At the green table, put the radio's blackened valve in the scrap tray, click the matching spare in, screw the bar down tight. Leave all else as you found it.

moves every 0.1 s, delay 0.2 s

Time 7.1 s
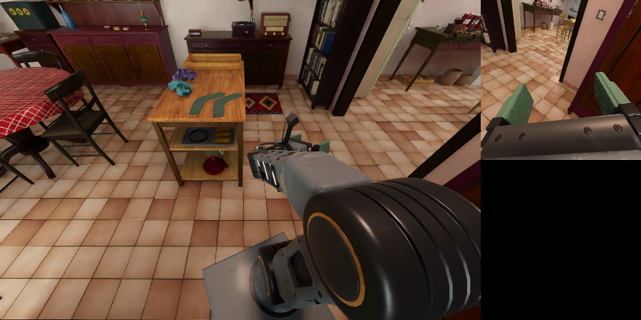C547 R562591354586508550549461422094e532538264

B554501517
B552501517
B548501517
B544501515
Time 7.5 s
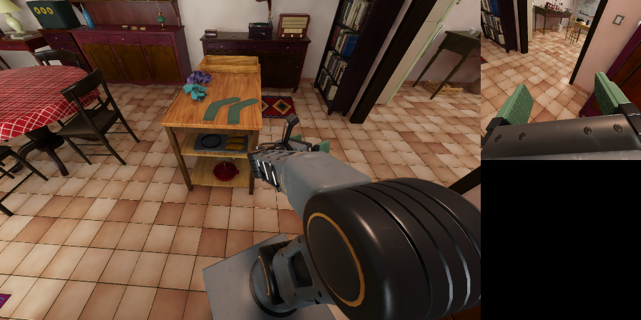C547 R562591354586508550549461422094e532538263

B541501513
B537501512
B533501510
B529501509
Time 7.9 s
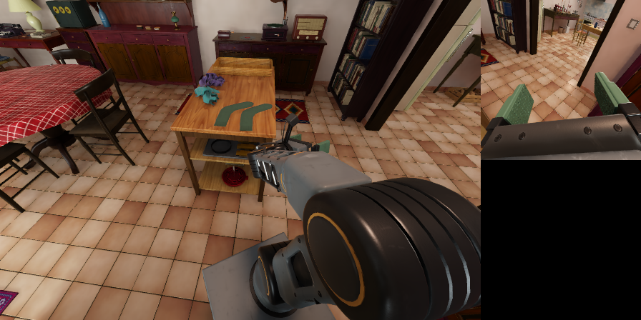C547 R562591354586508550549461422094e533538262

B524500507
B520500506
B516500506
B512500505
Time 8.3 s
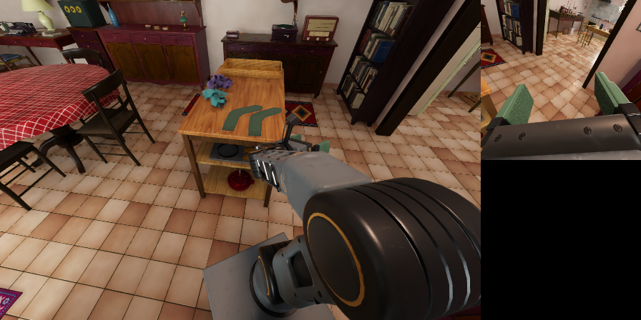C547 R562591354586508550549461422094e533538261

B507500503
hold
hold
hold
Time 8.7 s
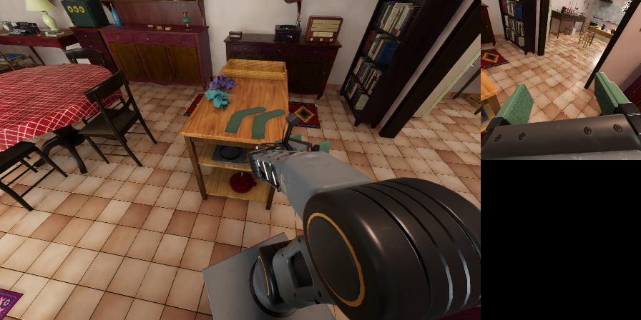C547 R562591354586508550549461422094e534538261

hold
B500500500
B501500502
B503500506
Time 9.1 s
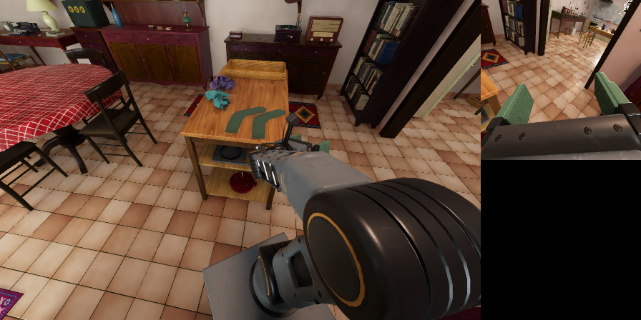C547 R562591354586508550549461422094e534538261

B505500511
B507500515
B509500520
B511500524
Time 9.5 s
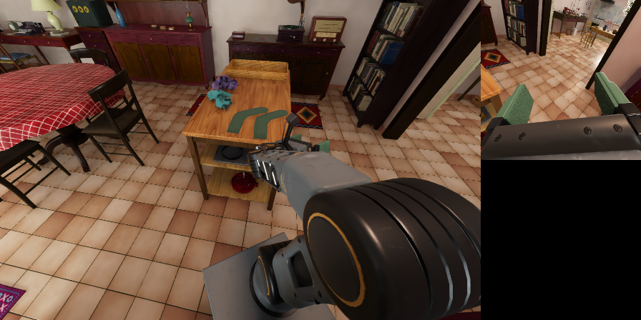C547 R562591354586508550549461422094e533538261

B513500528
B515500532
B517501536
R499500500 B519501540
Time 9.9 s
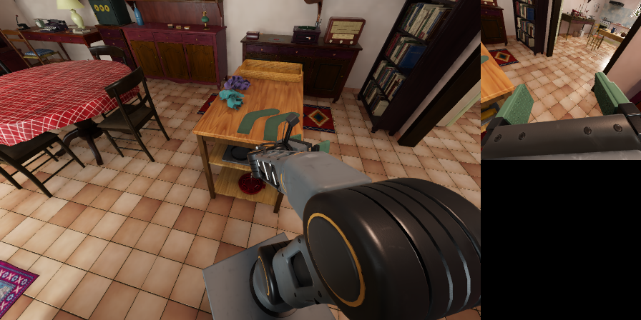C547 R562591354586508550549461422094e533538262

B520501542
B522501546
B523501551
B525501555
